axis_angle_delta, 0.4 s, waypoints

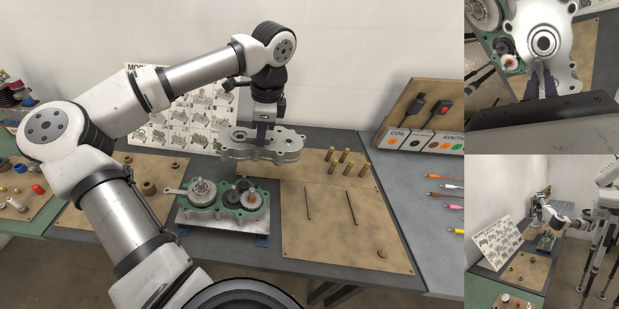R 663 -14 1034, 0 0 -100, 100 -2 0, 12. Base. Camera 251 10 1387, 70 8 -71, 12 -99 0

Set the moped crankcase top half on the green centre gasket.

position: -10.9 7.9 3.5; rotation: 0.22 -0.93 0.28 0.3; gripper: 0.0
